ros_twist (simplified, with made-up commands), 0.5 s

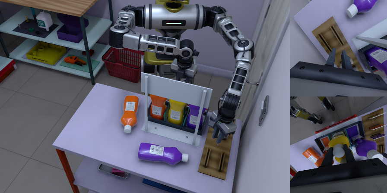R 387 34 208, -4 2 -100, 47 88 0, 33. L 626 175 106, 10 -10 -99, -90 -43 -5, 20. Base. Camera 1347 -135 1103, -70 0 -72, -1 100 0

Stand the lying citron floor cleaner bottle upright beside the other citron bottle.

right_twist: {linear: {x: 0.000, y: 0.000, z: -0.003}, angular: {x: 0.00, y: 0.00, z: 0.00}}
right_gripper: {position: 0.050}
left_twist: {linear: {x: 0.000, y: 0.000, z: 0.000}, angular: {x: 0.00, y: 0.00, z: 0.00}}
left_gripper: {position: 0.020}
cmd_vel: {linear: {x: 0.000, y: 0.000}, angular: {z: 0.000}}
